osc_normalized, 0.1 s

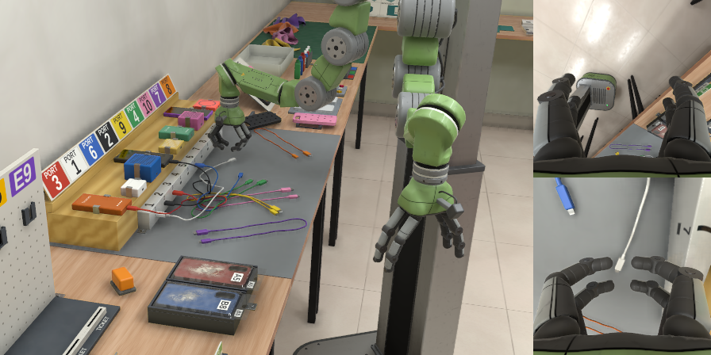R 337 -504 45, -1 0 -100, 81 -59 -1, 22, tips 18 -19 131, 18 19 130, -18 19 130, -18 -19 130. L 250 577 255, 0 0 -100, 100 10 0, 126, tips 18 74 147, 18 -74 147, -18 -74 147, -18 74 147. Base. Camera 847 1561 893, -27 -87 -41, -96 28 3

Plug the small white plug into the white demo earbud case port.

[0.007, 0.004, -0.014, -0.002, -0.005, -0.073, 0.65, 0.000, 0.000, 0.000, 0.000, 0.000, 0.000, 0.000, 0.000, 0.000, 0.000, 0.000, 0.000, 0.000, 0.000, 0.000, 0.000, 0.000, 0.000, -1.00, 0.000, 0.000, 0.000, 0.000, 0.000, 0.000, 0.000, 0.000, 0.000, 0.000, 0.000, 0.000, 0.000, 0.000, 0.000]
